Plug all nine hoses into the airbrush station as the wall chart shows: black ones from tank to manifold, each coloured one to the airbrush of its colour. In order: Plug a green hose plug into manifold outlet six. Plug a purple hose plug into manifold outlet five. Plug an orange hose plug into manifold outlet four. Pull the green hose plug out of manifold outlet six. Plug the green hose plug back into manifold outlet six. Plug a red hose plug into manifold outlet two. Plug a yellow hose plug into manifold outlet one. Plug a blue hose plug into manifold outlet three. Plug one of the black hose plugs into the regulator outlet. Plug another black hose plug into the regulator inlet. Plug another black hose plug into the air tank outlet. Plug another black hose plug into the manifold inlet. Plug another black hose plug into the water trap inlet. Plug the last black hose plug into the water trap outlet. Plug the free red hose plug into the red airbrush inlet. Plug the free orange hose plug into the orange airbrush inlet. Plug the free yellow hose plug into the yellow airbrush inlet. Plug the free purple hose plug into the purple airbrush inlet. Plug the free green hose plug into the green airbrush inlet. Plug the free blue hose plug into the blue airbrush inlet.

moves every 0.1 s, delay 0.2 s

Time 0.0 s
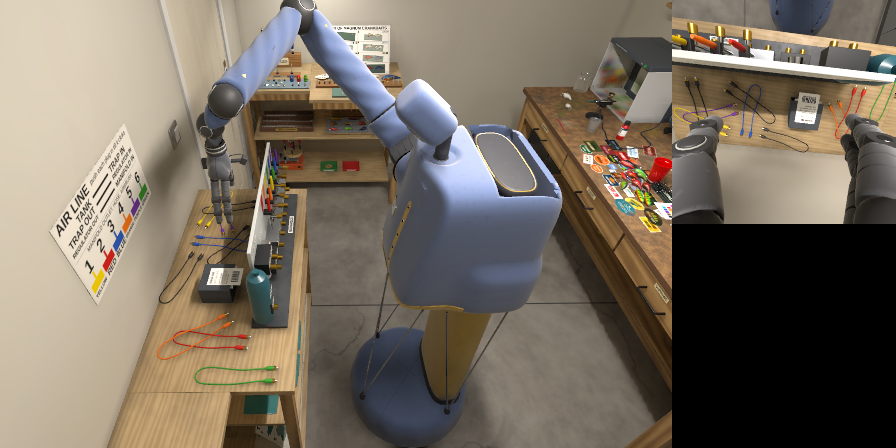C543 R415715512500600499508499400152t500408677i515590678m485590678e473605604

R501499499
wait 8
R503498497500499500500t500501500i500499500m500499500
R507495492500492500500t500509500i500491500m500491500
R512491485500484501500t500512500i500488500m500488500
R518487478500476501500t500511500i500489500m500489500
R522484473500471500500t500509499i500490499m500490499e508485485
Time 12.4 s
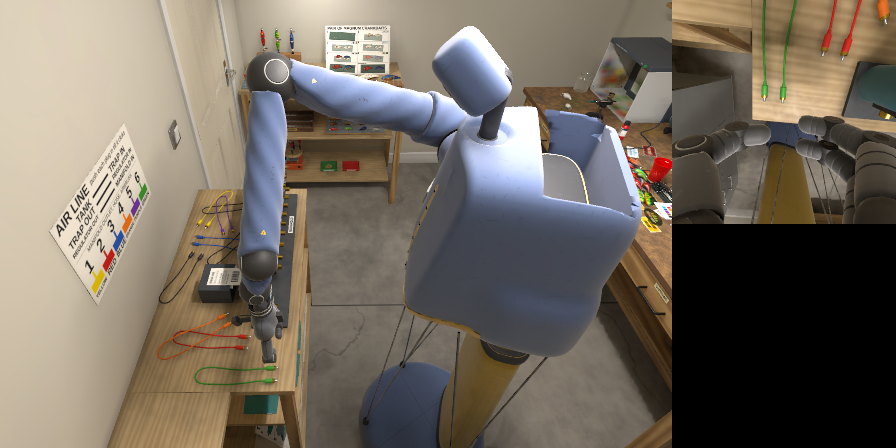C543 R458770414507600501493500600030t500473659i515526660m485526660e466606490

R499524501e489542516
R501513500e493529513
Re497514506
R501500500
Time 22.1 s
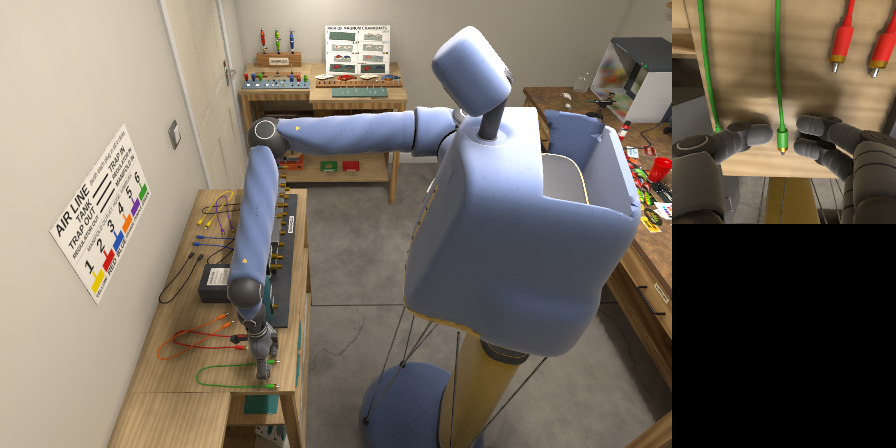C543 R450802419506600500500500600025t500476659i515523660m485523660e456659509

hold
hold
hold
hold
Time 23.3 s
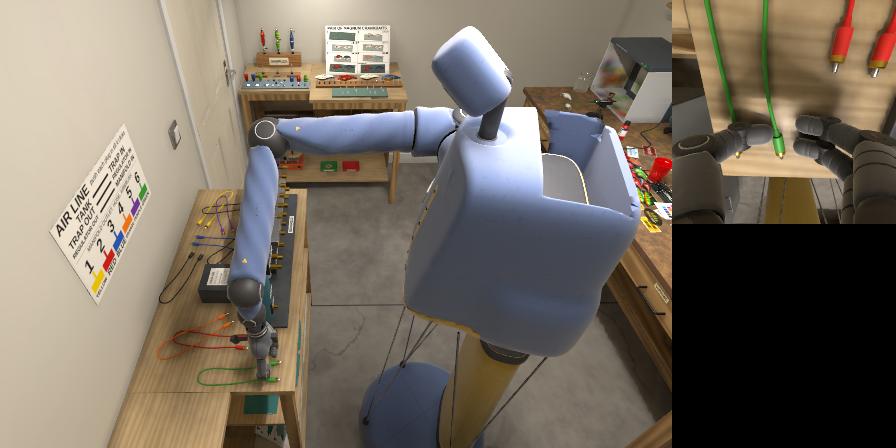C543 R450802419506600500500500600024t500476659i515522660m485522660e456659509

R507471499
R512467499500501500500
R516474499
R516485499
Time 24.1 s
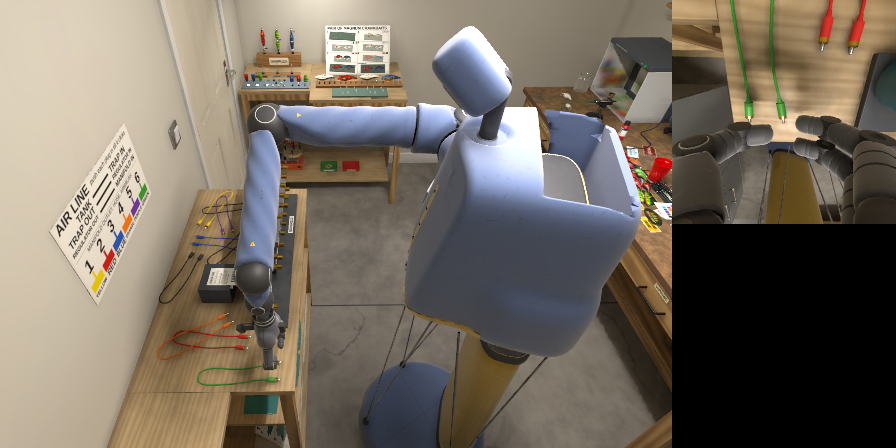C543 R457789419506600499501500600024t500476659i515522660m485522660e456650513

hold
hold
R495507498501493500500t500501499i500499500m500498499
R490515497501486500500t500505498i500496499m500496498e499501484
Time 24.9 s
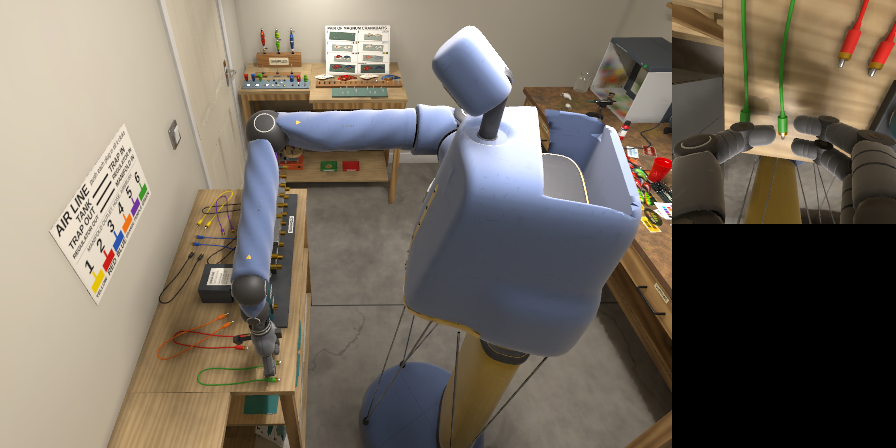C543 R453797418506600502483499599018t500479657i515520659m485520659e456652507

R500505504500500500500
R500501509500502500500
R499498511
R500499511500502500500
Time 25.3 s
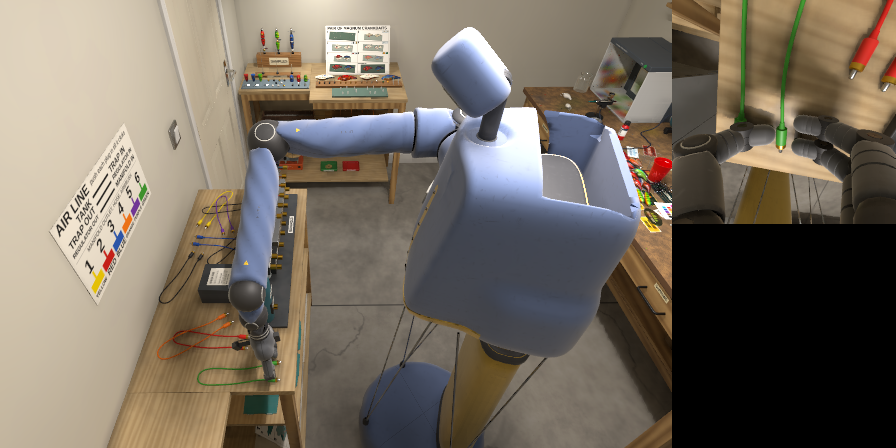C543 R451801418506600502479499598019t500478658i515520660m485520660e456659508

R501499507500502500500
R501499502
R501501497
R502503494
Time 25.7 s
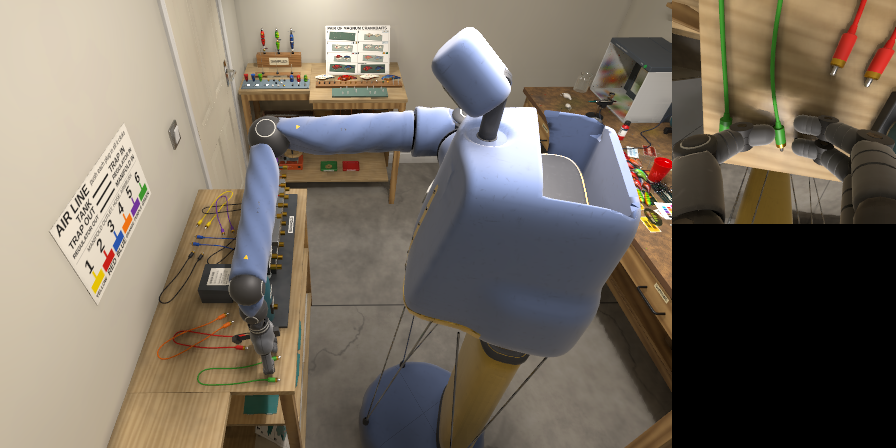C543 R451801422506600502482500598020t500478658i515520660m485521660e456659512

R502505495
R501505498
hold
Ri500501501
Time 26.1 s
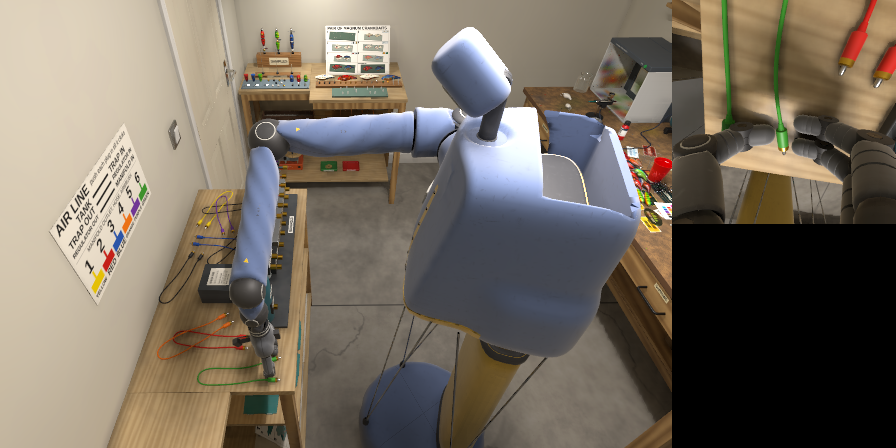C543 R451803421506600502482499598019t500478658i515520659m485521660e456660510

hold
Ri500502502
Rt500500501
hold
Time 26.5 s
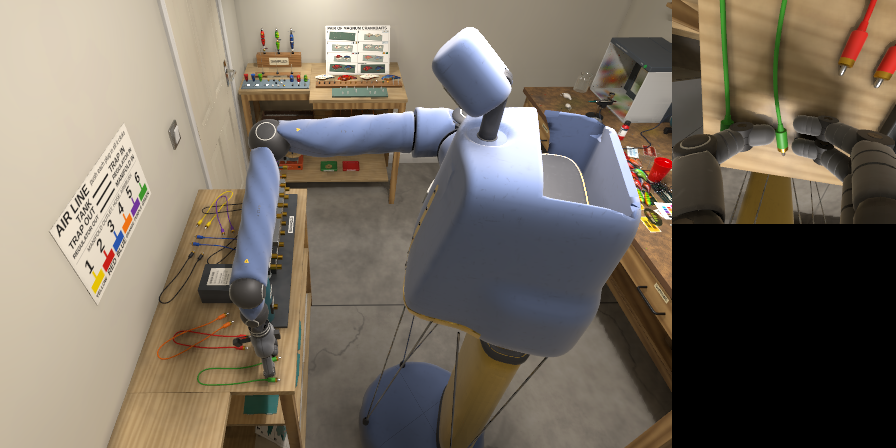C543 R451803421506600502482499598019t500478658i515520659m485521660e456661510

hold
Rt500505501i500497502m500495500
Ri500496501
Rt500504500m500495500
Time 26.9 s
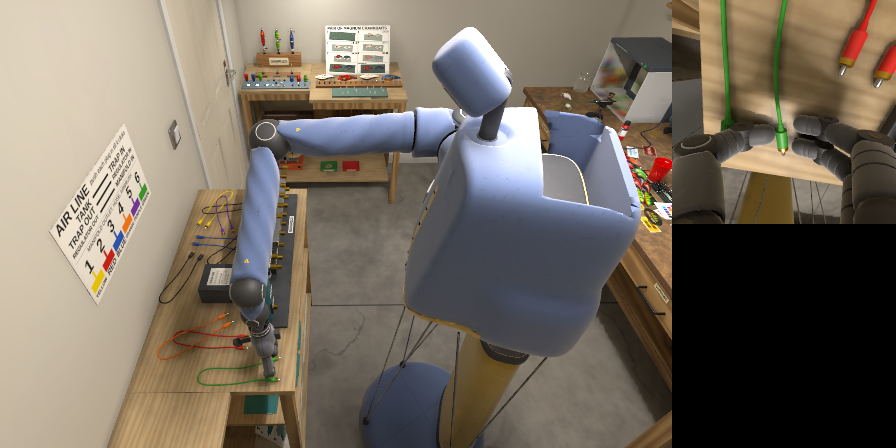C543 R451803421506600502482499598019t500479658i515520659m485520660e456661510

Rt500504500i500496501m500495500
Ri500496501m500498500
Rt500498500i500496501m500501500
Ri500496501
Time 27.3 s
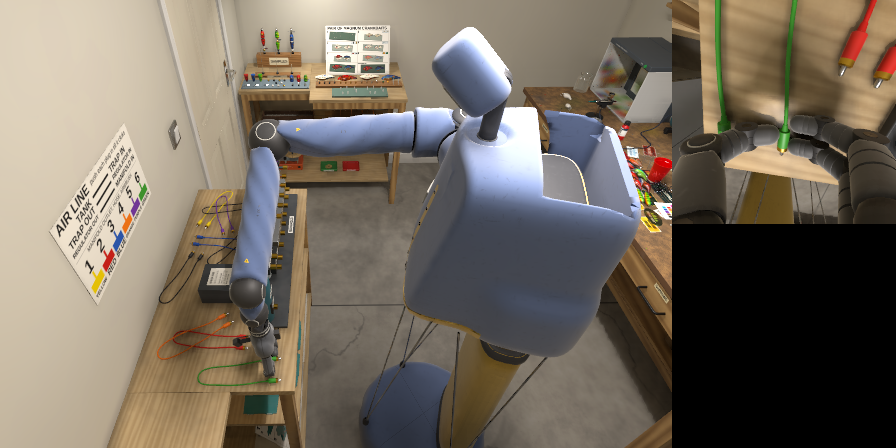C543 R451803421506600502482499598009t500484659i515515659m485515660e456661510

Ri500496501
Ri500496501
Ri500496501
Ri500496501
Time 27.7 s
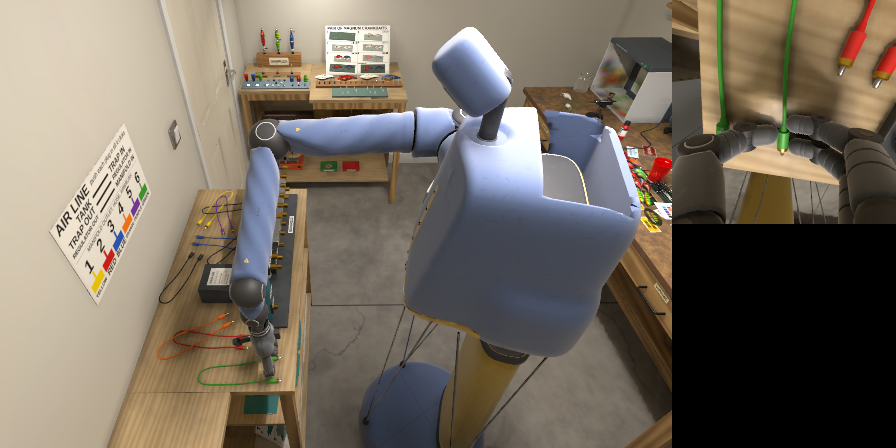C543 R451803421506600502482499598010t500482658i515511659m485516660e456661511

Rt500501500i500501501m500499500
Rt500508497i500496498m500494497
Rt500515492i500491494m500488494
Rt500518489i500487492m500485492
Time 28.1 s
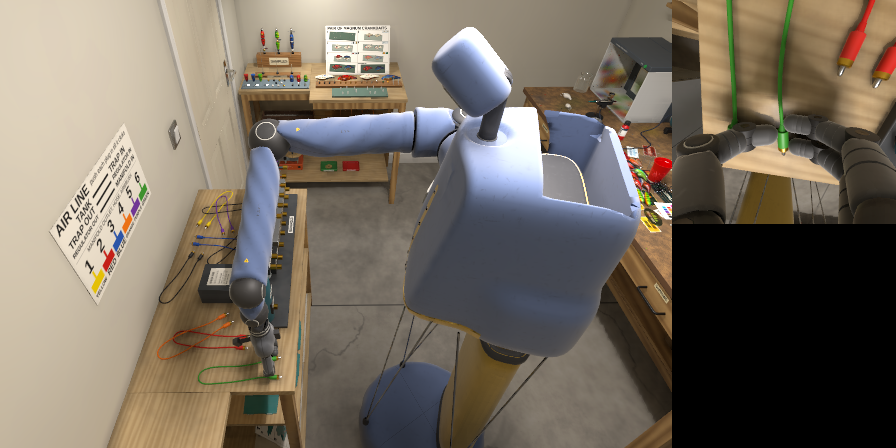C543 R451803421506600502482499598009t500481658i515509659m485516660e456661511

Rt500517490i500486493
R501499499m500486493
R501496499
R501494499
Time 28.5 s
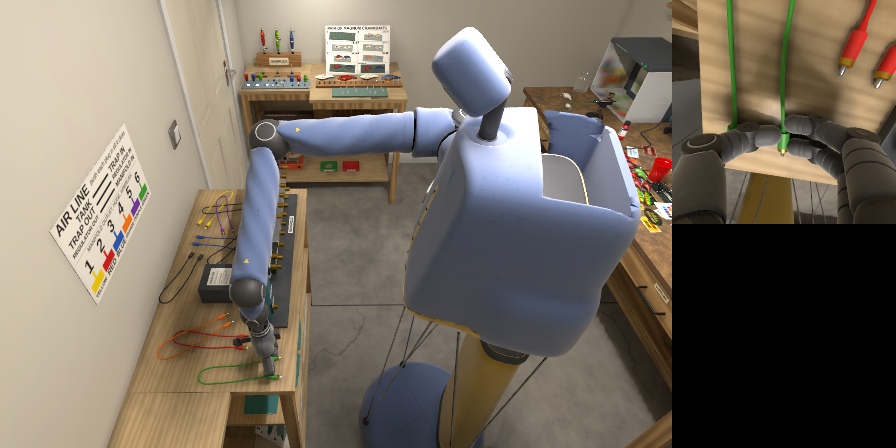C543 R451803421506600502482499598004t500485657i515509658m485514659e456661510

R501490499t500516490i500485492m500485492
R501487499
R501485499
R501485500t500515491i500486492m500487493
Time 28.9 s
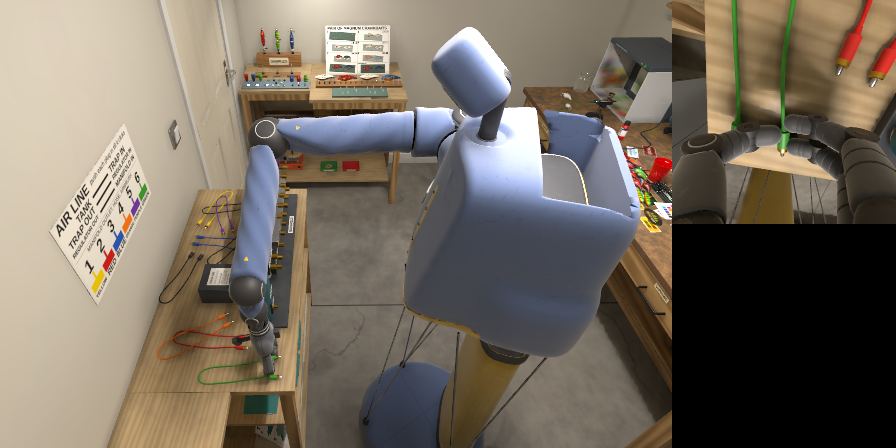C543 R451801421506600502482499598003t500486657i515509660m485514660e456659511

R500490500t500512494i500489494m500489495
hold
hold
hold
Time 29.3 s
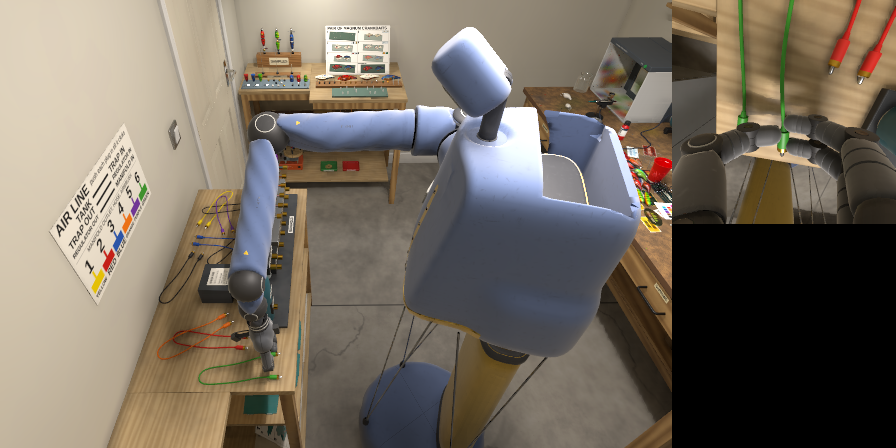C543 R451796421506600502482499598004t500485658i515509660m485514660e456656512

hold
R501505500
R501512500
R501515499
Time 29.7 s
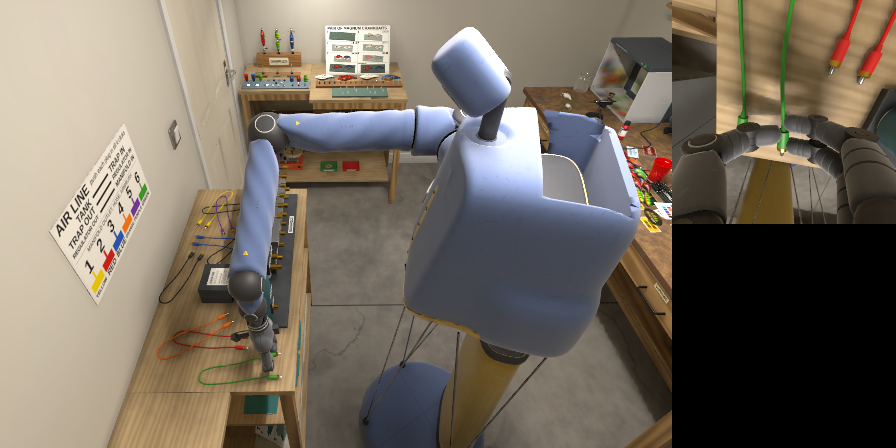C543 R451796421506600502482499598004t500485658i515509660m485513660e456656512

R500512499
R501506500
R502501500t500509495i500491496m500492496
hold
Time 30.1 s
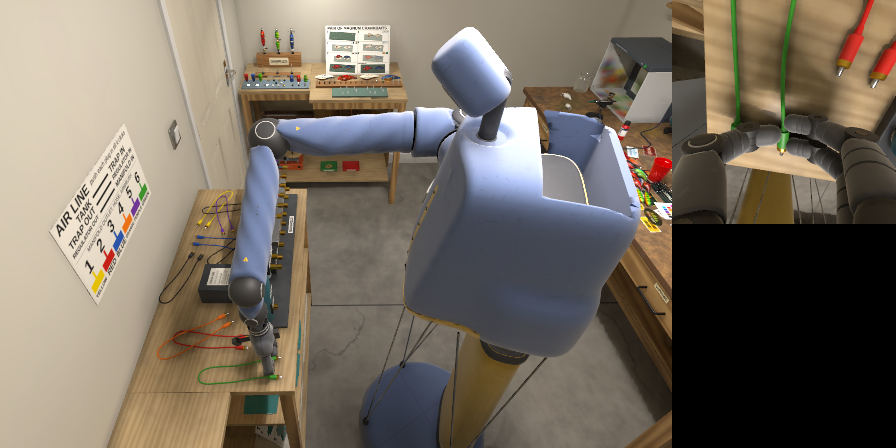C543 R451801421506600502482499598003t500485658i515509660m485513660e456660511

R501499499
hold
Rt500511494i500490495m500491496
R501499499
hold
R501499499t500512493i500489494m500490495
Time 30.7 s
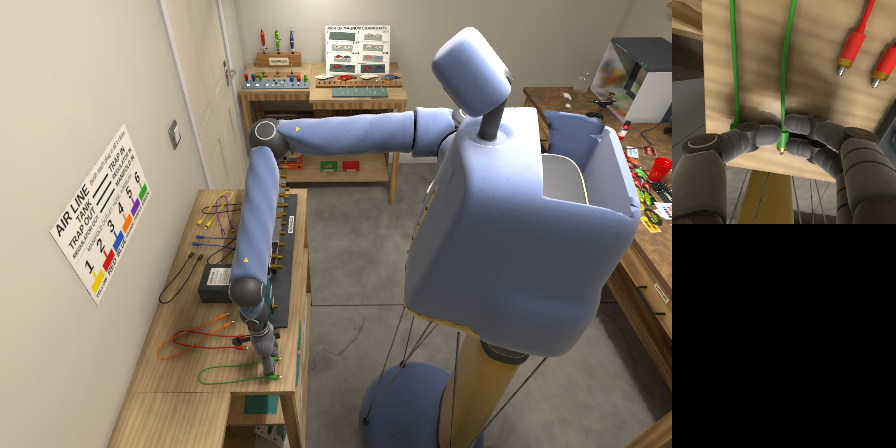C543 R451802421506600502482499598003t500485659i515509661m485513660e456660511

hold
Rt500513492i500488493m500489494
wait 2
Ri500489493
Rt500508495i500495496m500495496
Rt500498499i500506498m500504498
Rt500492501i500513499m500509500
Rt500490502i500513500m500510501
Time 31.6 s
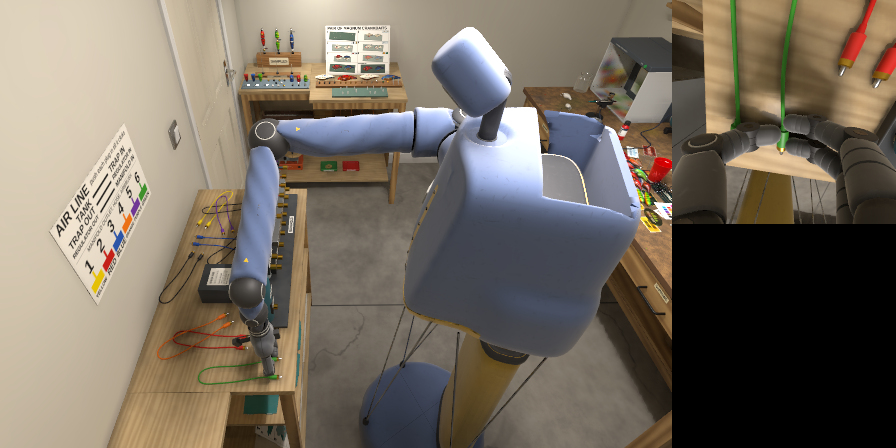C543 R451802420506600502482499598003t500485659i515509661m485513660e456660510

Rt500492500m500507501
Rt500497500
Rt500499499i500501500
hold
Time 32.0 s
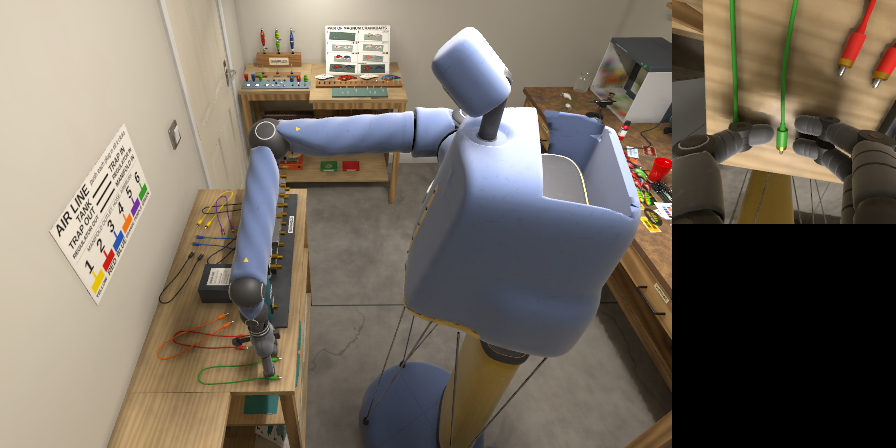C543 R451802420506600502482499598022t500477660i515521660m485522660e456660510

Rt500501500
hold
hold
hold
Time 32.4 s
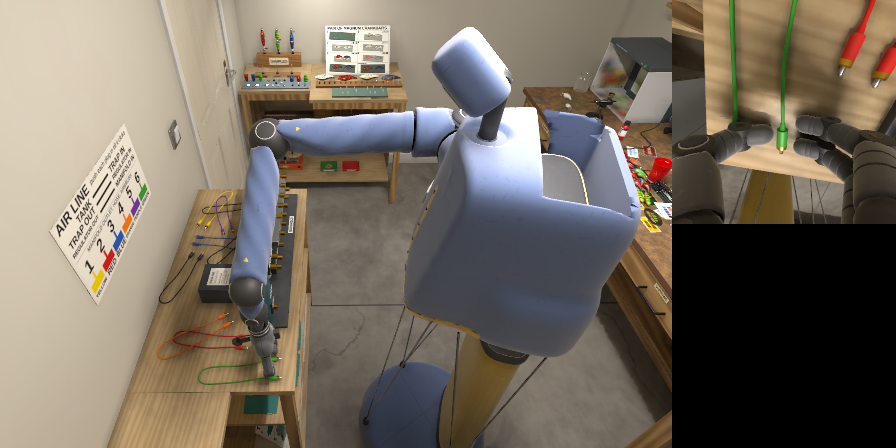C543 R451802421506600502482500598023t500477658i515522660m485523660e456660511

Rt500499500
hold
hold
hold
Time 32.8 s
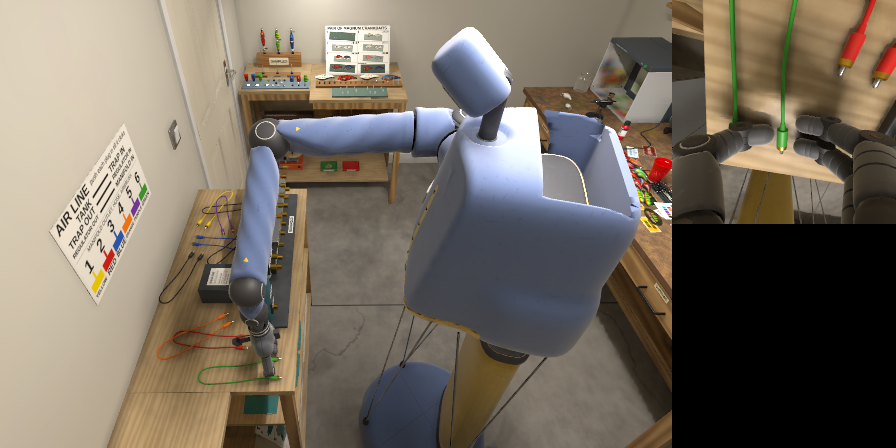C543 R451802420506600501482500598023t500477658i515522660m485523660e456660511

hold
hold
R510496500
R521492500
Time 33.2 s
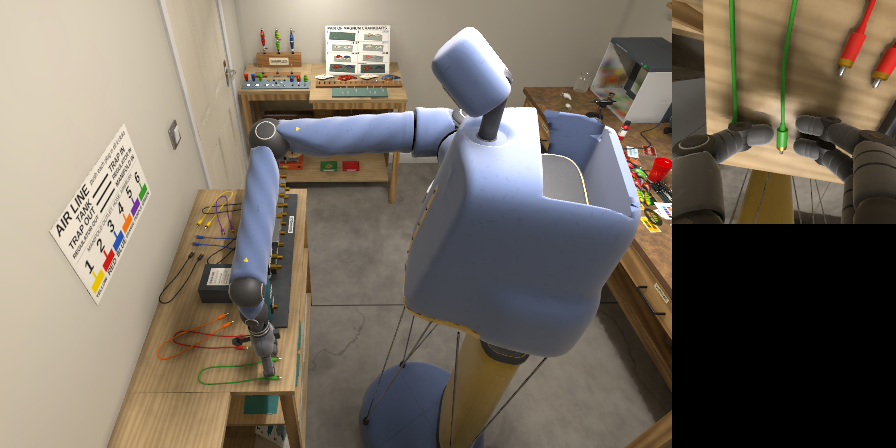C543 R451802420506600501482500598023t500477658i515522660m485523660e456660511

R534488500
R541485501
R539484502
R527483501
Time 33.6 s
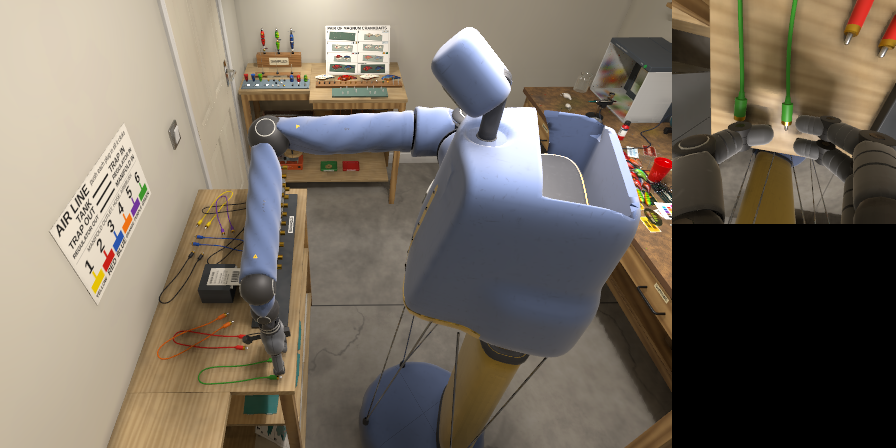C543 R461799421506600501482500598024t500476658i515522660m485523660e456659512

R506481500
R485480500
R476487500500501500500
R477496499
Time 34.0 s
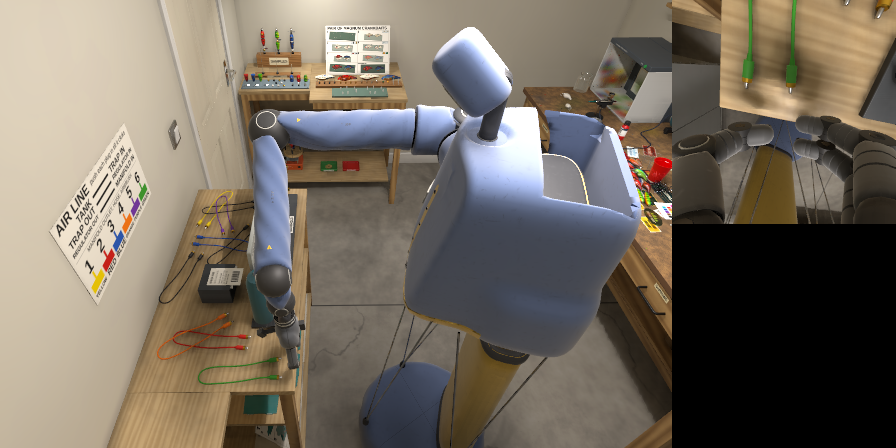C543 R469791422505600501482500598024t500476658i515522660m485523660e456655514

R481503499
R486505499
R493504499500500500500
hold
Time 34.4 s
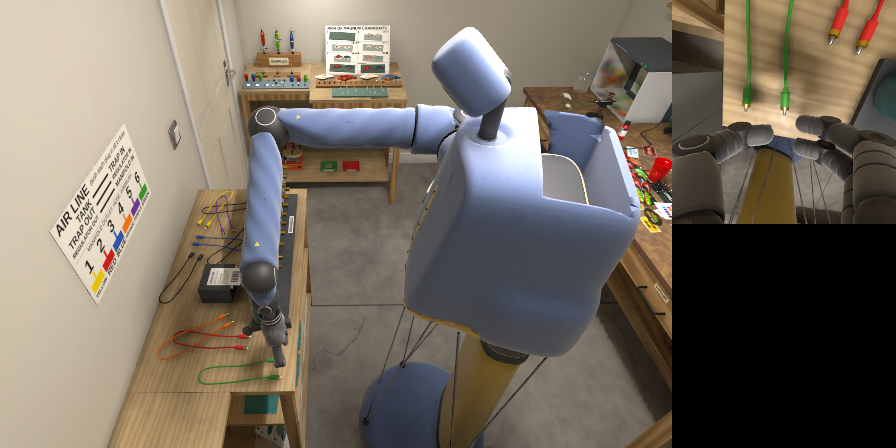C543 R459790422506600501483500598024t500476658i515522660m485523660e456653515

hold
hold
R493506498500499500500t500501500i500499500m500499500
R486513497t500505498i500496498m500496498
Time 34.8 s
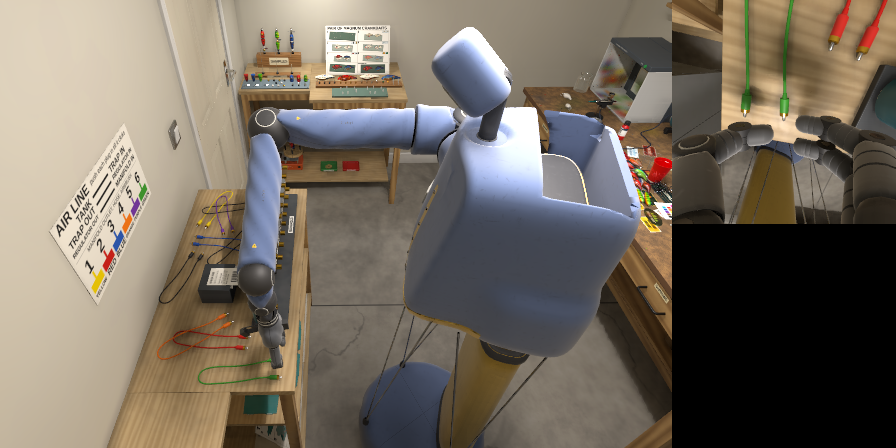C543 R458791421506600501483500598024t500476658i515522660m485523660e456654515

R485517497500499500500t500502499i500498499m500499499
R487517497t500505498i500496498m500496498
R492514498t500500501i500499500m500500501
R497510500t500503499i500497499m500497499
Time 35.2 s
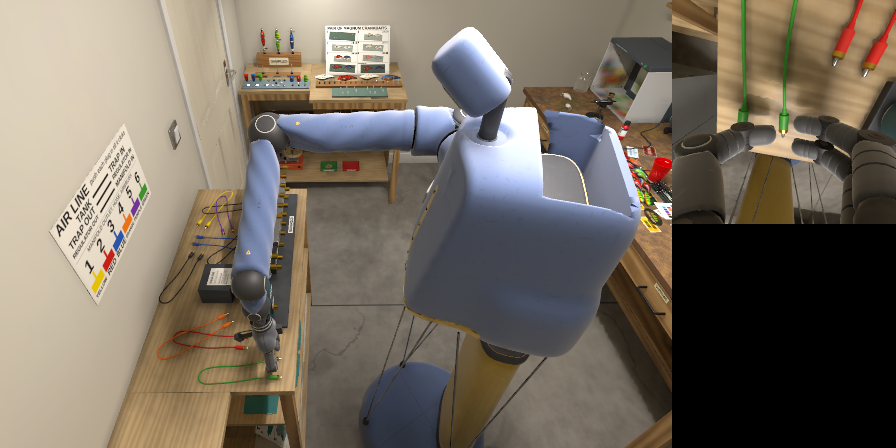C543 R453797420506600501481500598018t500479657i515520659m485520659e456657512

R499506504t500497502i500502502m500501502
R500502509500501501500m500501501
R500499512500502501500i500502501
R500498513500502500500t500499500
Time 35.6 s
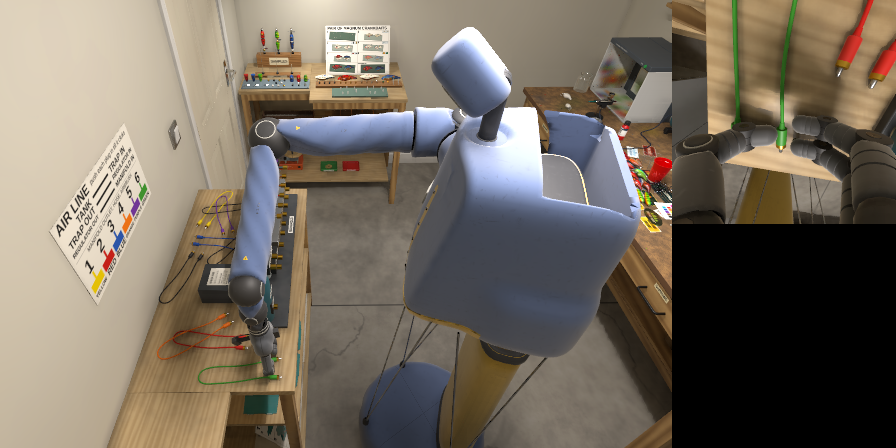C543 R451801421506600501481500598017t500480658i515519659m485519659e456660512

R500499508
R501500502500501500500
R501501497
R501502495
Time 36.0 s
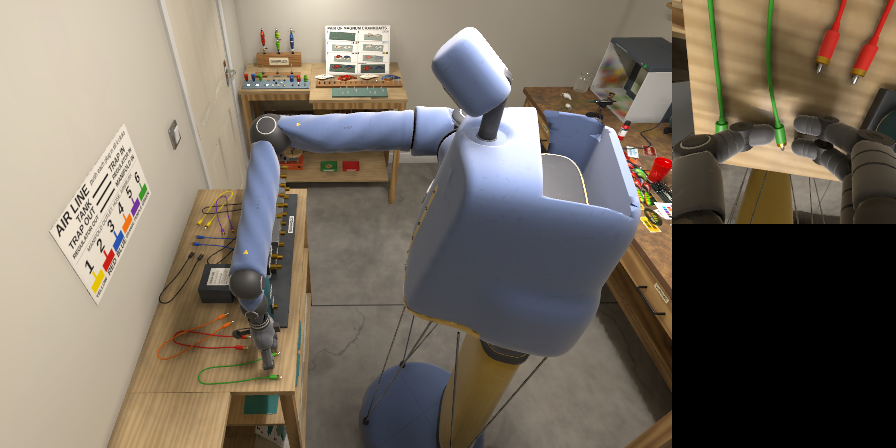C543 R451801425506600501484500599020t500478658i515520660m485520660e456660516

R501504495
R501505498
R501503499
Ri500501501
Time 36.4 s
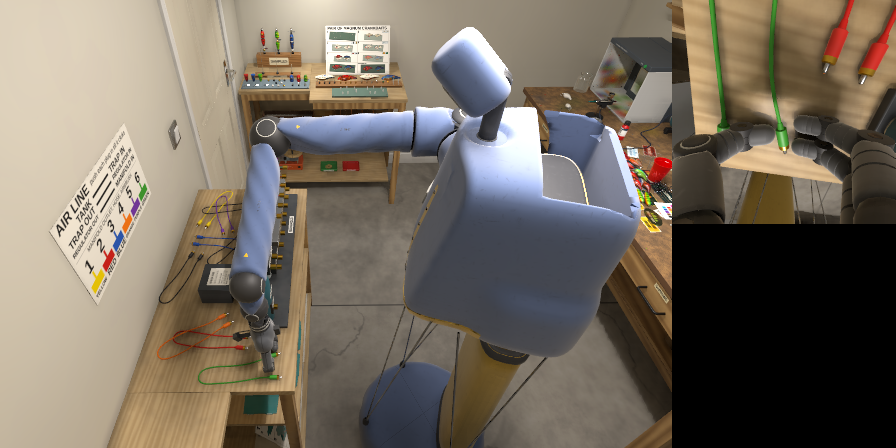C543 R451802424506600501484500599020t500478658i515520660m485520660e456661515

hold
hold
Rt500505500i500497501m500495500
hold
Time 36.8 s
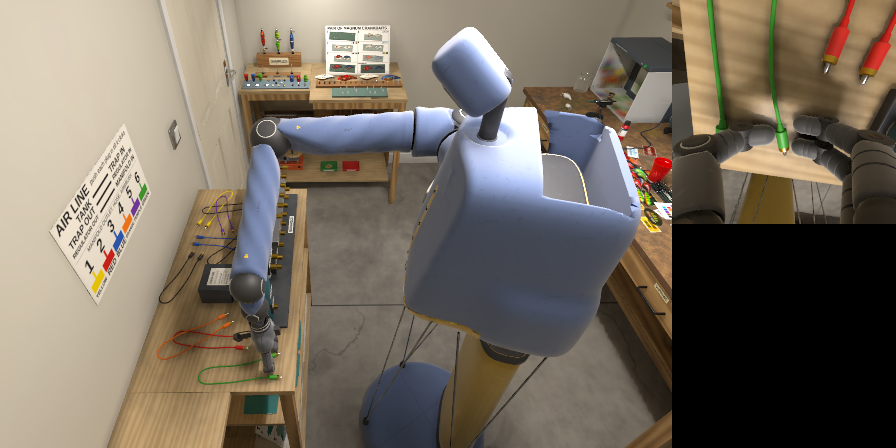C543 R451803424506600501484500599019t500478658i515520659m485520660e456661515

Ri500496501
R501500499t500503500i500496501m500495500
Rt500498500i500496501m500495500
Ri500496501m500501500
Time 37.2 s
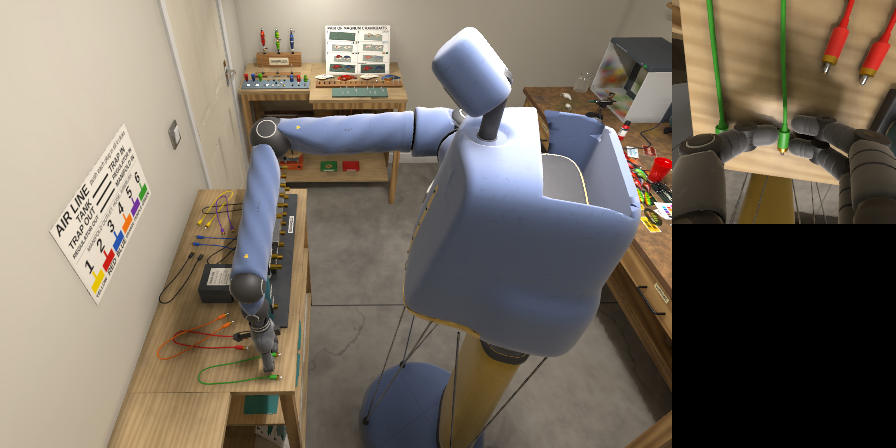C543 R451803424506600501484500599011t500483658i515517659m485516660e456661515

Ri500496501m500501500
Ri500496501
Ri500496501
Ri500496501
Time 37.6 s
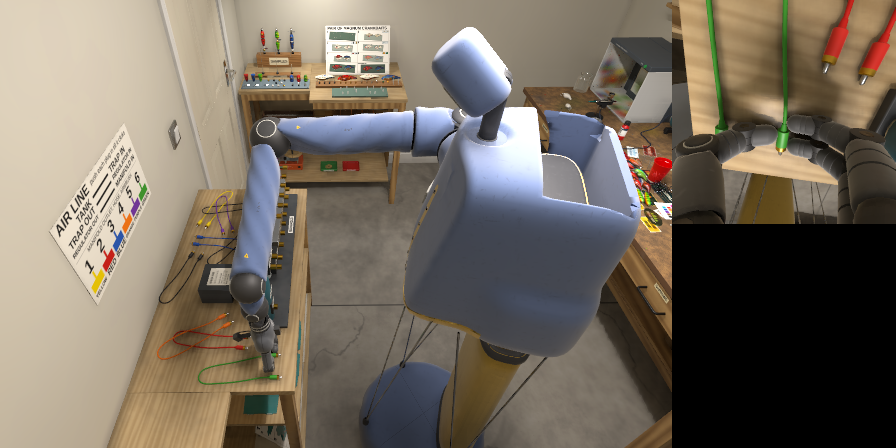C543 R451803424506600501484500599010t500481658i515512659m485515660e456661515

Ri500496501
Rt500507497i500497498m500495497
Rt500514493i500492495m500489494
Rt500519489i500488492m500485491
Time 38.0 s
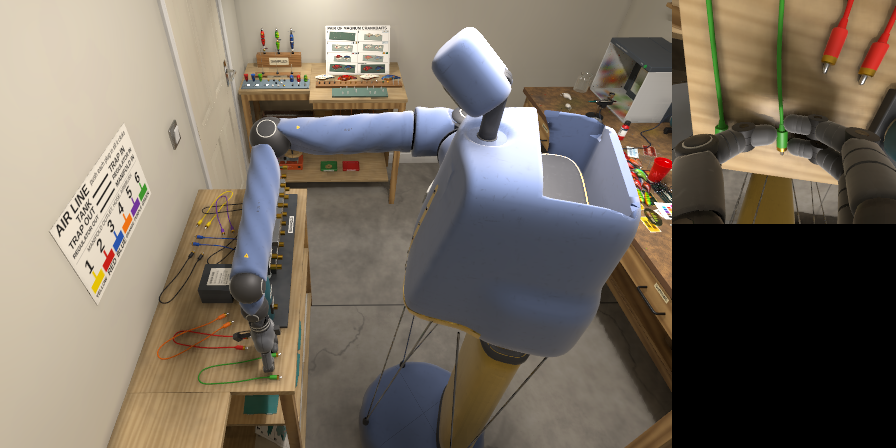C543 R451803424506600501484500599009t500480658i515509659m485515660e456661515

Rm500486493
Rt500516491i500487493m500486493
R501498499
R501495499t500516491
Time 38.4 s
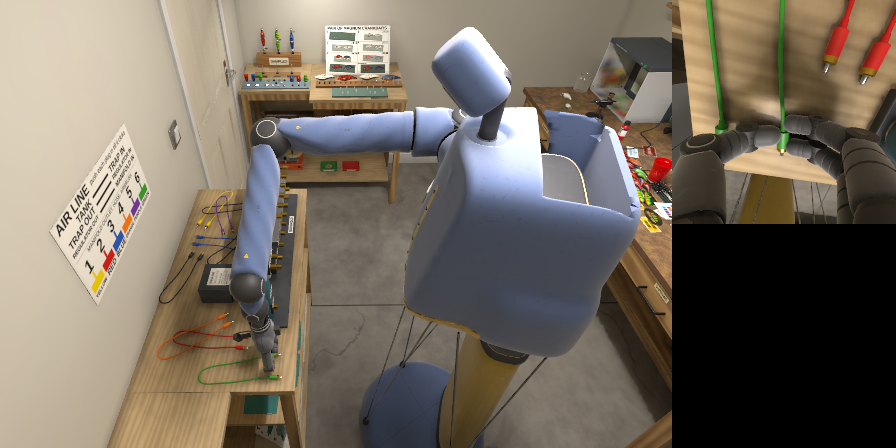C543 R451803424506600501484500599004t500485657i515509659m485513659e456661515

R501491499i500486493m500485493e500493501
R501488499e500490501
R501487499
R501485499
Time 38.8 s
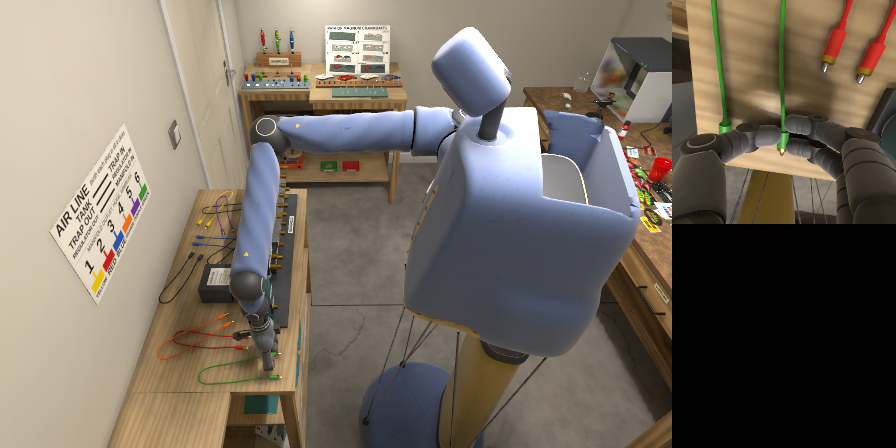C543 R451801424506600501484500599003t500485657i515509659m485513660e456660515

R500486500t500517490i500485491m500484491
hold
hold
R501499499
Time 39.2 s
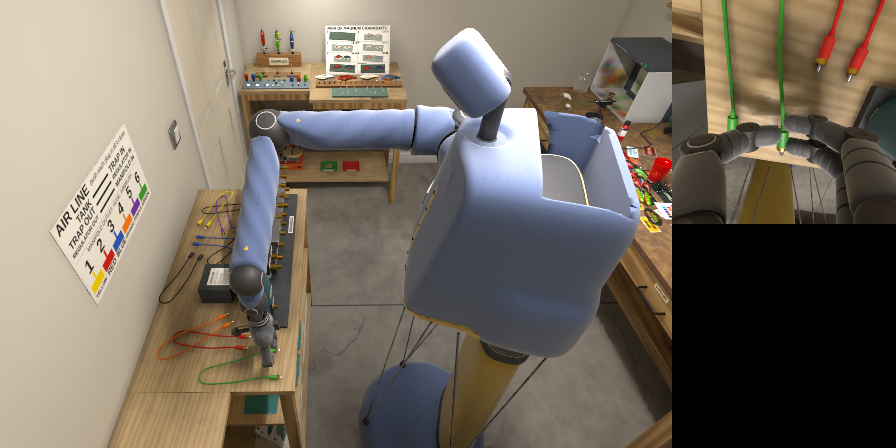C543 R451796424506600501484500599003t500485658i515509660m485513660e456656516

hold
hold
hold
hold
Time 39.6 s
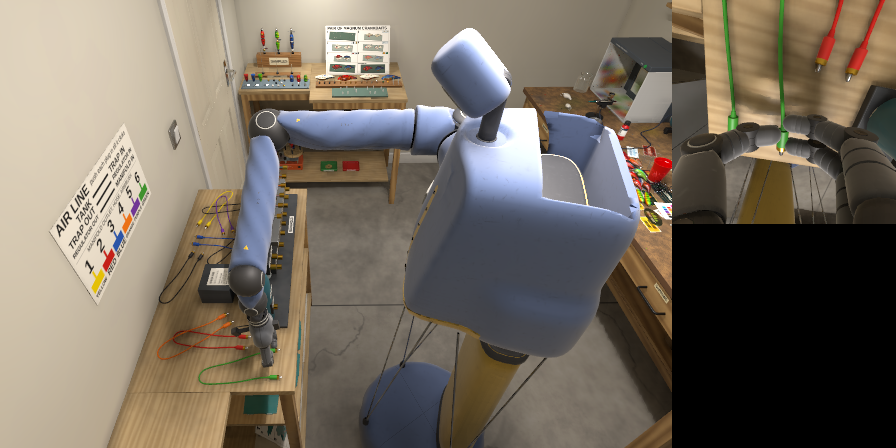C543 R451795424506600501484500599003t500485658i515508660m485512660e456655516

hold
Rt500518489
hold
R501500500
R501506500
R501513499
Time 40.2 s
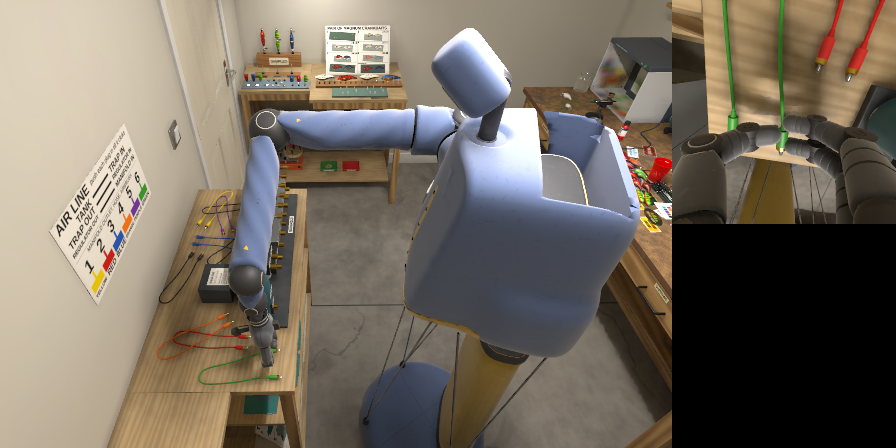C543 R451796424506600501484500599002t500485659i515508659m485512660e456655516

R501515499
R501512499
R501507499
hold
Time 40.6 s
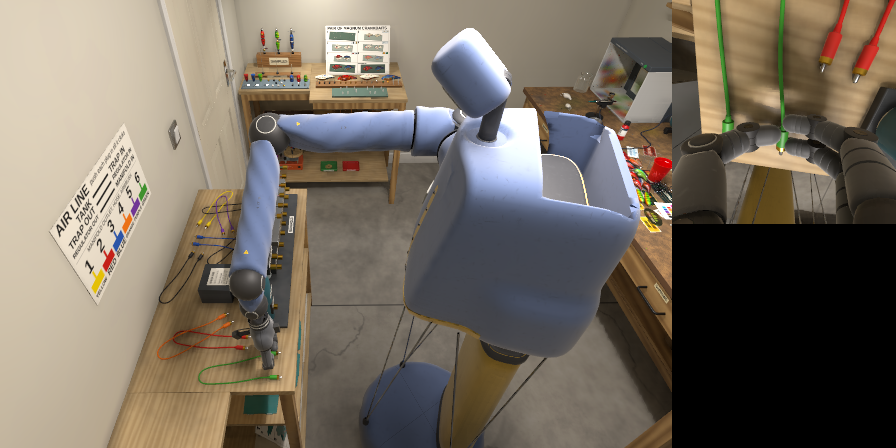C543 R451799424506600501484500599002t500485659i515508659m485512660e456659515

hold
hold
hold
hold
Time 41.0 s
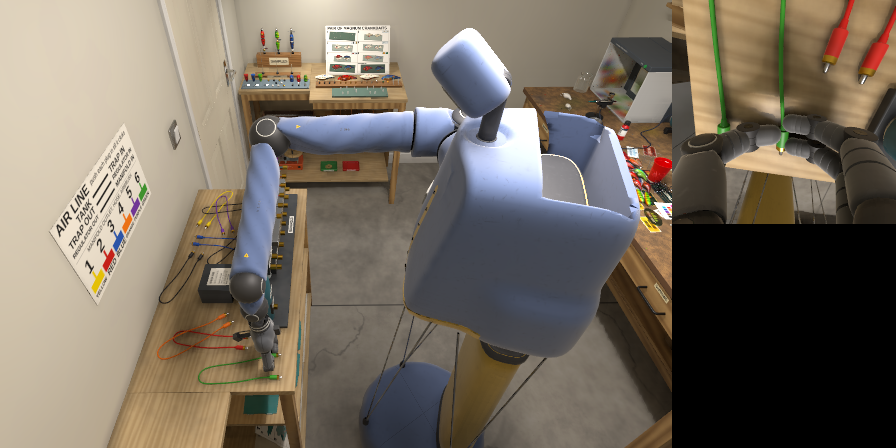C543 R451802424506600501484500599002t500485659i515508660m485512660e456660514

Rt500512492i500492495m500490494
Rt500501498i500505499m500501498
Rt500492501i500513500m500509500
Rt500490501i500514500m500511500
Rt500490502i500512501m500510501
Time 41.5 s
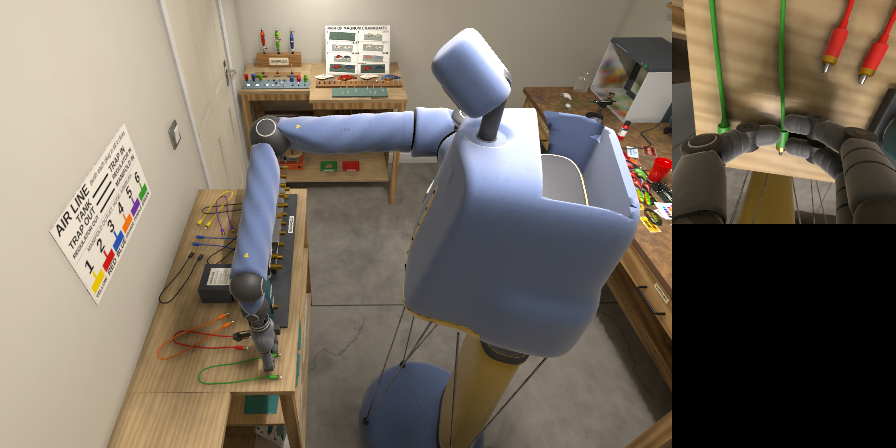C543 R451802424506600501484500599003t500485659i515508660m485512660e456660515

Rt500496500i500505501m500504501
Rt500500499m500501500
hold
Ri500499500
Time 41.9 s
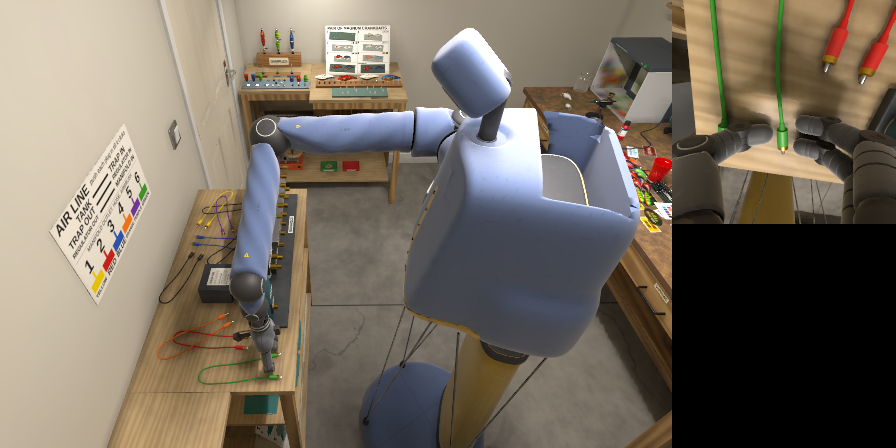C543 R451802424506600501484500599025t500475659i515523660m485523660e456660515

hold
hold
R500501499500494498500t500501500m500499500
R500502498500490497500t500505498i500496498m500496498
